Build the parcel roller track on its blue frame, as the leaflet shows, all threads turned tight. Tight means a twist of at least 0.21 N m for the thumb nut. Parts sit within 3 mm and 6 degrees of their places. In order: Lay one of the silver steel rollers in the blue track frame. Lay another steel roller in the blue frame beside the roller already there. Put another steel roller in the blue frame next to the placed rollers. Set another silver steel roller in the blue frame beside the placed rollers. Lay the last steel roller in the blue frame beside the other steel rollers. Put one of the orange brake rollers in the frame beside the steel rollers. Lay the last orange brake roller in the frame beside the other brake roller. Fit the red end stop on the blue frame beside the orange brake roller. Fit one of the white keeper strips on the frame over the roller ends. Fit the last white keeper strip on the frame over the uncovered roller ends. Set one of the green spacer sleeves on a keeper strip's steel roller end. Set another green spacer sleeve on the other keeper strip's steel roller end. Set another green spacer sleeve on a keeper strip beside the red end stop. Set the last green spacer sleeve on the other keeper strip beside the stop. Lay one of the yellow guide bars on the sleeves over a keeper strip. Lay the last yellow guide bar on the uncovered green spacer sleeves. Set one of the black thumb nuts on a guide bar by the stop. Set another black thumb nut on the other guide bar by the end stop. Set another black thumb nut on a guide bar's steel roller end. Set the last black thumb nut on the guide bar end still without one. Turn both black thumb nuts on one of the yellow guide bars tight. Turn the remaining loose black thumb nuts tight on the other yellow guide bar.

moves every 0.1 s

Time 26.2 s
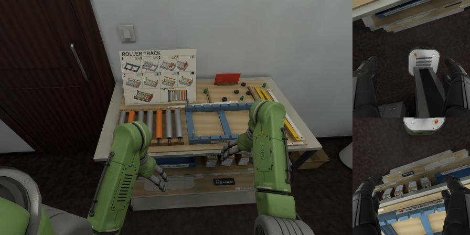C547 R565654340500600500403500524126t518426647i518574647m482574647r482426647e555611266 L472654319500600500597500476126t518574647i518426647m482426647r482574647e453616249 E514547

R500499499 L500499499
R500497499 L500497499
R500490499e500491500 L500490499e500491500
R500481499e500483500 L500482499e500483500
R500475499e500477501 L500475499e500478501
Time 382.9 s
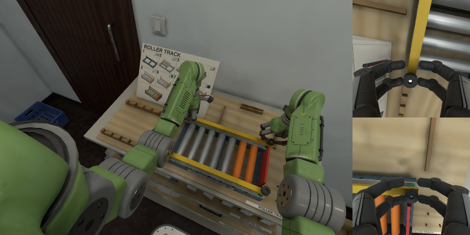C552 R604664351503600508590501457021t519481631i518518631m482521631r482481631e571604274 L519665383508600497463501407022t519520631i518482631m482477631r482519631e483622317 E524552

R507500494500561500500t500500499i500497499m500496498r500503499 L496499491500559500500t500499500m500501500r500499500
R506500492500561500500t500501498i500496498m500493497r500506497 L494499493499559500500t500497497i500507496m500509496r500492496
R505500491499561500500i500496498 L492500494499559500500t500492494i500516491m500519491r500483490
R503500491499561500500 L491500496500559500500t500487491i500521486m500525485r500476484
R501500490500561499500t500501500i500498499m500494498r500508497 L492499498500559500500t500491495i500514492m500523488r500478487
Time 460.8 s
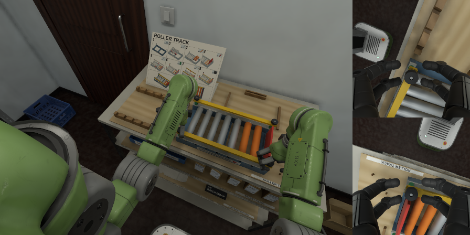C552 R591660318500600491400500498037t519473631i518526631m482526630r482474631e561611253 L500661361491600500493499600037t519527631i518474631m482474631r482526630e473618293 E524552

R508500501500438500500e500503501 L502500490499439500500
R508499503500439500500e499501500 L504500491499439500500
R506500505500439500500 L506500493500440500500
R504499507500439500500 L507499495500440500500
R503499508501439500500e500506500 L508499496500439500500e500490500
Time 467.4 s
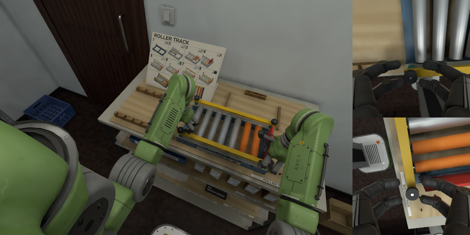C552 R587660325493600505552499585037t519473631i518526630m482524630r482475630e562616253 L507661365505600507587500451037t519527630i518474631m482478628r482522628e472614292 E524552

R497499492500444500500m500502501r500499501 L492499499499446500500m500496503
R499500490500444500500 L493500494497446500500
R501499490500443500500e501490501 L496501490495446500500m500498501
R502499491500443500500e501495503 L499500488494446499500
R505500494500444499500 L503500489494445497500
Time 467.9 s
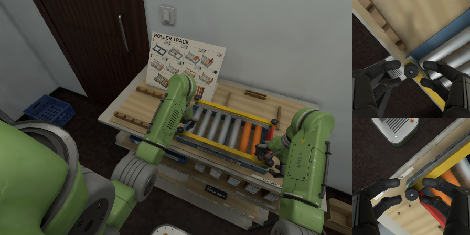C552 R587659320493600496445499583037t519473631i518526630m482526631r482474630e562610252 L504661361500600501584500554037t519527630i518474631m482474630r482526631e473617293 E524552

R508501499502444498500 L507499492495445496500
R509500504504443497500 L509499496496446496500
R507500506506443497500 L510499499497446495500
R503499508506444498500 L508501501499458495500
R499499508506444499500 L504505500499479497500
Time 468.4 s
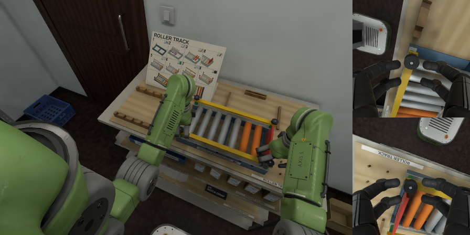C552 R591660323499600501400499496037t519473631i518526630m482526631r482474630e561607252 L509661360509600499513499599037t519527630i518474631m482474630r482526631e473623294 E524552

R495498508506444501500 L500508499500494500500
R491499506506443503500 L500507499
R492499504511456507500 L500504499500500500500
R496500500520478514500
R500501498519494516500
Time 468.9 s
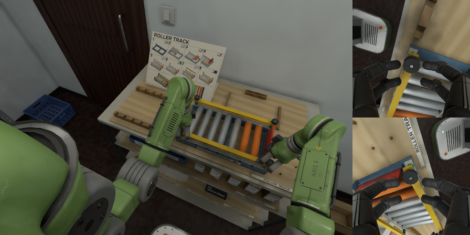C552 R588659326484598515427499431037t519473631i518526630m482526631r482474630e562608248 L509664360509600499510500599037t519527630i518474631m482474630r482526631e473625294 E524552

R501505497511500510500
R500508498
R499507499
R499504500
hold
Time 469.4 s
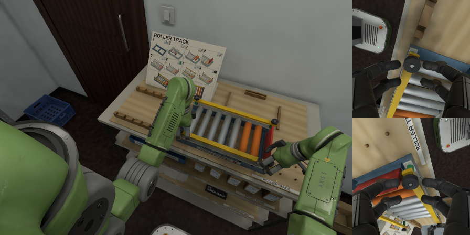C552 R588662326476594524427499431037t519473631i518526630m482526631r482474630e562611245 L509664360509600499511500599037t519527630i518474631m482474630r482526631e473625294 E524552

hold
hold
hold
hold
Rt500506500i500495500m500495500r500505500 Lt500494500i500505500m500505500r500495500
hold
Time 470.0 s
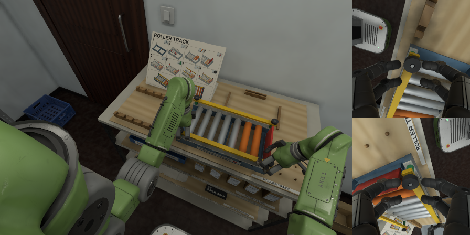C552 R588662326476594524427499431032t519476631i518524630m482524631r482476631e562611245 L509664360509600499511500599032t519524630i518476631m482476630r482524631e473625294 E524552

Ri500495500m500495500r500505500 Li500505500r500495500
Rt500497500i500495500m500495500r500505500 Lt500498500i500505500m500505500r500495500
Rt500497500i500495500m500495500r500505500 Lt500503500i500505500m500505500r500495500
Ri500495500m500495500r500505500 Li500502500r500495500
Ri500501500m500495500r500505500 Li500500499m500505500r500495500
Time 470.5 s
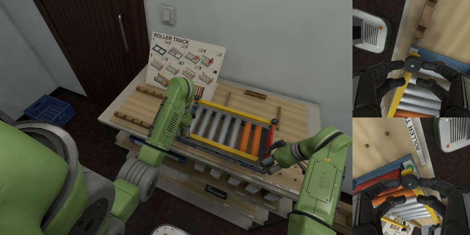C552 R587662326476594524427499431027t519476631i518519631m482517631r482483630e562611245 L509664360509600499511500599028t519524631i518481631m482482630r482517631e473625294 E524552

Rm500495500r500505500 Lm500505500r500495500
Rm500495500r500505500 Lr500495500
Rm500495500r500505500 Lm500505500r500495500
Rm500495500r500505500 Lm500505500r500495500
Rm500495500r500505500 Lr500495500
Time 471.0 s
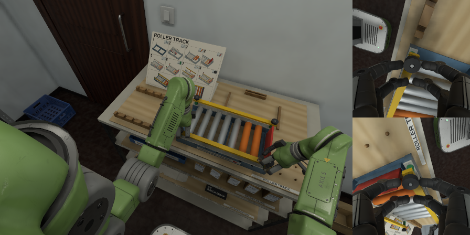C552 R588662326476594524427499431029t519475631i518521631m482510631r482490631e562611245 L509664360509600499511500599029t519525631i518480630m482489630r482509631e473625294 E524552

Rm500495500r500505500 Lm500505500r500495500
Rm500495500r500505500 Lm500505500r500495500
Rt500508498i500494497m500496497r500504497 Lm500505500
Rt500515495i500485493m500487491r500512491 Lt500492498i500505498m500504497r500495497
Rt500508500i500500501m500498499r500503499 Lt500485495i500514493m500512491r500487490
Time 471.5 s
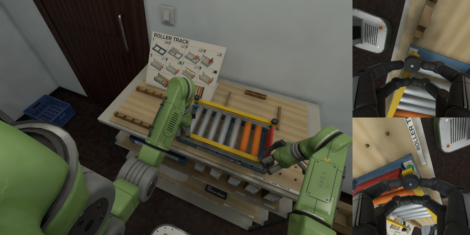C552 R588662326476594524427499431023t519480630i518519630m482506630r482494629e562611245 L509664360509600499511500599025t519522630i518481630m482493630r482506631e473625294 E524552

Rt500507498i500493497m500492496r500508496 Lt500481492i500522488m500519485r500479484
Rt500512494i500483491m500484490r500515490 Lt499483492i500523487m500520485r500479484
Rt500516490i500475484m500478483r500522483 Lt499483491i500524486m500521485r500479484
R499500499500501500500i500476486 L499499498500502500500
R499500499500504500500t500517490i500475486m500478484r500522484 L499499497500505500500
